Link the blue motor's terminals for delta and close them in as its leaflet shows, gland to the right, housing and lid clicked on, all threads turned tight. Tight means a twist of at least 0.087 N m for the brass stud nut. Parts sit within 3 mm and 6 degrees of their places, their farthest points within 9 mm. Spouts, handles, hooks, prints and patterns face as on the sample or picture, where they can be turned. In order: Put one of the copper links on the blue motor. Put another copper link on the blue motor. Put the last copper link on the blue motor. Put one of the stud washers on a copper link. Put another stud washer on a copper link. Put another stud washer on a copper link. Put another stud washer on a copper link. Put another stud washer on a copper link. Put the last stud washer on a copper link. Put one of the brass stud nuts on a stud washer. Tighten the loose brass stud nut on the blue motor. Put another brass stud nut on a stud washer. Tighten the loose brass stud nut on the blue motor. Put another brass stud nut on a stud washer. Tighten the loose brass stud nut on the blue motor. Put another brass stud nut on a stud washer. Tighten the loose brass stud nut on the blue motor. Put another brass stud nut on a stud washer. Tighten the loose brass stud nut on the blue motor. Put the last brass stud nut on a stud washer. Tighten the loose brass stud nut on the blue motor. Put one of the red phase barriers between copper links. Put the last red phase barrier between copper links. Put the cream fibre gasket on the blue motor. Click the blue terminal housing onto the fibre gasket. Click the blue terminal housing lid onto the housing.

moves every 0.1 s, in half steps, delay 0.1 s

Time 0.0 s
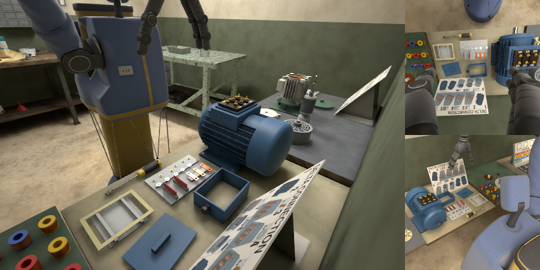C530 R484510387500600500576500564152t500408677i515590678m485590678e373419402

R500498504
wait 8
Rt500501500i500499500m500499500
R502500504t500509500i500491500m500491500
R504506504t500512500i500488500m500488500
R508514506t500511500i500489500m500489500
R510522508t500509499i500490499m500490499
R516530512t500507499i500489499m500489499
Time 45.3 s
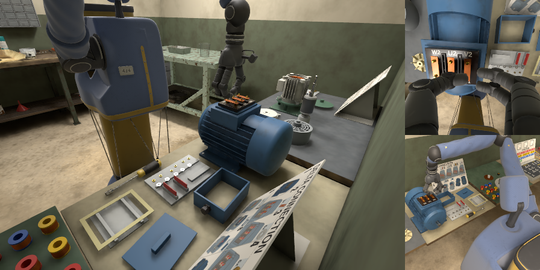C530 R524556425500600500433500425016t500480659i515519660m485519660e419445391

R421536451500474500500
R423558455500472500500e441520451
R429574459500472502500e451528453
R440584467500472502500e467536456
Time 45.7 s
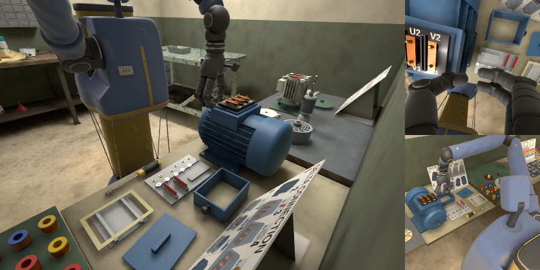C530 R508566414501600500449500414017t500480659i515519660m485519661e406449381

R450590473500472500500e477544456
R458598477500472500500e489548460
R466602481500472500500
R474604486500472500500
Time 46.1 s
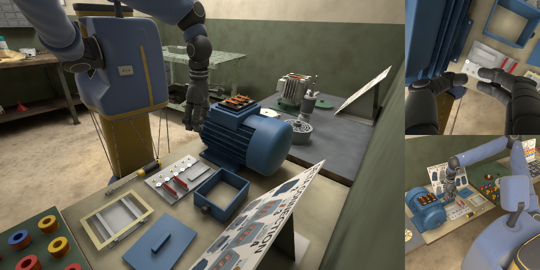C530 R497587408500600500468500405017t500480659i515519660m485519661e403458372

R482604492500474500500
R488594494498480500500e524552478
R492580498498484500500e524544484
R494562500e518540486
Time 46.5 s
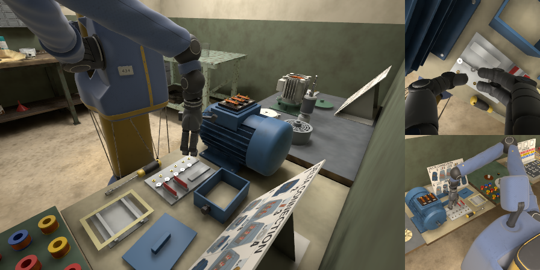C530 R494609405499600500485500401017t500480659i515519660m485519661e408469368

R498548502500498498500e512536486
R500532502
R500518502
R500506502
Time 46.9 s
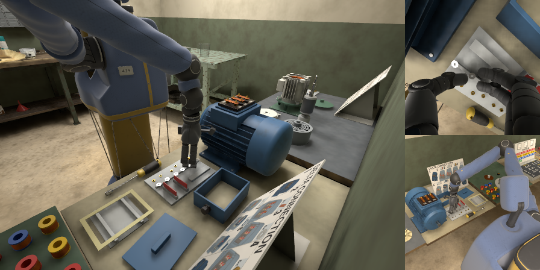C530 R493618405500600500488500401017t500480659i515519660m485519661e410474366

hold
hold
R500506502500498500500
R500514504500496500500
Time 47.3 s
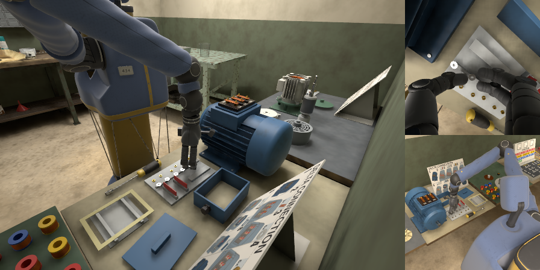C530 R493620405500600500488500401017t500480659i515519660m485519661e410475366

R500514504
R500508502
R500504502
R500502502
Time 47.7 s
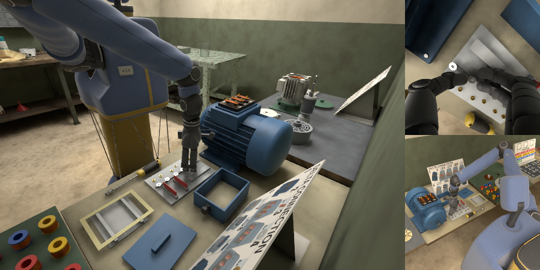C530 R493622405500600500489500401017t500480659i515519660m485519661e411477365

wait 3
R500498502
R500500502
hold
hold
Rt500505500i500495500m500496500
Rm500495500
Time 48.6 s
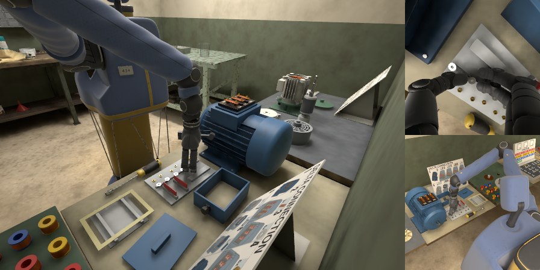C530 R493623405500600500489500401017t500480659i515519660m485519660e411477365

Rt500505500i500495500m500495500
Rt500504500i500494500m500495500
R500500504t500498500i500495500m500499500
Ri500494500
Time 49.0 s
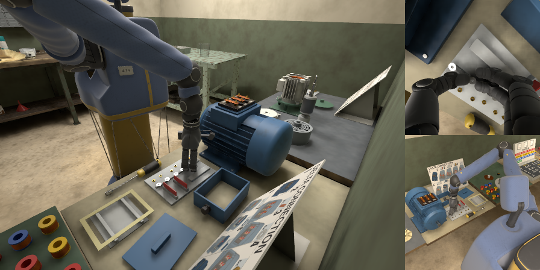C530 R493623405500600500489500401007t500484659i515513661m485515661e411477365

R500500502t500500499i500499499
Rt500503499i500499499m500498499
Rt500504499m500497499
Ri500499499
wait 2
R500492502
